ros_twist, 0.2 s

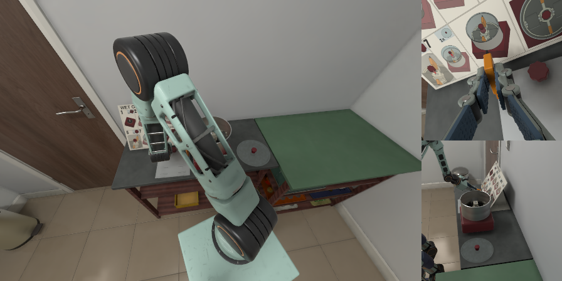R 577 146 105, 77 0 -64, -24 -93 -29, 11. Base. Camera -8 102 713, 61 -27 -75, -41 -91 0

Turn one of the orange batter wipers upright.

twist: {linear: {x: -0.021, y: 0.019, z: -0.004}, angular: {x: -0.43, y: -0.42, z: -0.14}}
gripper: {position: 0.000}
cmd_vel: {linear: {x: 0.000, y: 0.000}, angular: {z: 0.00}}
